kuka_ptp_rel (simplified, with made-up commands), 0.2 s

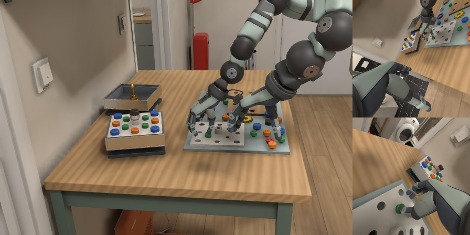R joints 106 -4 52 79 41 12 -19, 566 57 41, 0 0 -100, 96 27 0, 30, tips 12 18 104, 20 60 106, 6 60 106, -9 33 55. L joints 143 0 -59 124 -68 -7 -49, 412 339 184, 1 0 -100, -90 44 -1, 81, tips 13 10 103, 18 -89 104, 3 -89 105, -11 -90 102. Torso joints 736. Base. Camera 439 1123 563, 17 -90 -40, -98 -16 -5

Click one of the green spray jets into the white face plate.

R: PTP_REL {A1 -0.02, A2 -0.01, A3 -0.01, A4 -0.11, A5 -0.02, A6 -0.08, A7 -0.06}
R: GRIP(28.3)
L: PTP_REL {A1 -0.03, A2 -0.01, A3 0.04, A4 -0.10, A5 0.02, A6 -0.01, A7 0.11}
